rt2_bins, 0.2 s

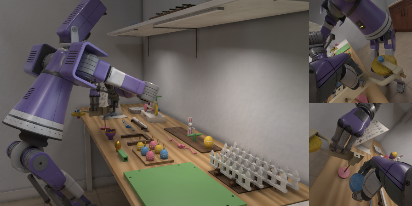R 397 71 116, 1 0 -100, 69 72 1, 53, tips 15 12 124, 24 81 125, 7 81 125, -10 43 56. L 343 193 134, -13 -9 -99, 56 82 -15, 2, tips 16 -39 124, 21 -58 127, 4 -55 125, -12 -52 121. Base. Camera -693 -1309 476, 72 68 -17, 69 -73 0

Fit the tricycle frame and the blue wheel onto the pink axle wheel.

0 128 128 128 128 128 128 152 128 128 128 128 128 128 128 128 128 128 128 128 128 128 126 127 132 128 255 128 128 128 128 128 128 128 128 128 128 128 128 128 128 128
